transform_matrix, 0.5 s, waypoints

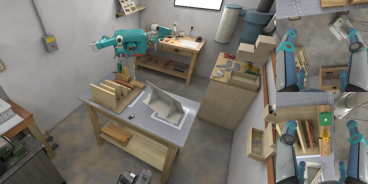R 393 -145 1289, 0 0 -100, 0 100 0, 126, tips 0 -73 123, 72 0 123, 0 72 123, -72 0 123. L 444 224 1406, 0 0 -100, 0 -100 0, 126, tips 0 73 123, 73 0 123, 0 -73 123, -73 0 123. Base. Camera 2042 -191 2123, -76 11 -63, 15 99 0
right matrix: -1.000 -0.002 -0.002 0.393 -0.002 1.000 -0.001 -0.145 0.002 -0.001 -1.000 1.289; gripper: 0.126; thumb: 0.000 -0.073 0.123; index: 0.072 0.000 0.123; middle: 0.000 0.072 0.123; ring: -0.072 0.000 0.123
left matrix: 1.000 0.001 -0.003 0.444 0.001 -1.000 -0.002 0.224 -0.003 0.002 -1.000 1.406; gripper: 0.126; thumb: 0.000 0.073 0.123; index: 0.073 0.000 0.123; middle: 0.000 -0.073 0.123; ring: -0.073 0.000 0.123
base: 0.000 0.000 0.000

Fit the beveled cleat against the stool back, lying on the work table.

right matrix: -1.000 -0.001 -0.001 0.394 -0.001 1.000 0.000 -0.144 0.001 0.000 -1.000 1.289
left matrix: 1.000 0.000 -0.002 0.444 0.000 -1.000 -0.001 0.226 -0.002 0.001 -1.000 1.406
base: 0.001 0.000 -0.006
